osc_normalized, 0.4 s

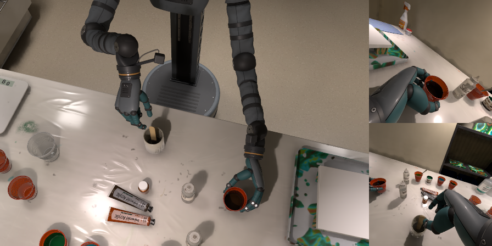R 548 27 930, 9 38 -92, 99 -10 5, 16, tips 15 25 124, 15 69 125, 6 44 74, -10 40 66, -22 39 60. L 680 340 800, 73 -52 -44, -58 -82 0, 54, tips 15 -12 124, 21 -82 125, 4 -80 126, -12 -76 122, -28 -78 110. Camera 937 224 1798, -42 -9 -90, -24 97 2

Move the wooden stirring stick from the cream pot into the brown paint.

[0.008, 0.081, -0.251, 0.001, 0.001, -0.051, 0.85, 0.002, 0.026, -0.001, 0.002, -0.020, -0.001, 0.000, 0.000, 0.006, 0.000, -0.002, 0.006, 0.005, 0.000, 0.000, -0.249, -0.274, 0.033, 0.000, 0.005, -0.060, 0.19, 0.003, -0.008, -0.002, 0.000, 0.000, 0.000, 0.000, 0.000, 0.000, 0.000, 0.000, 0.000, 0.000, 0.000, 0.000]
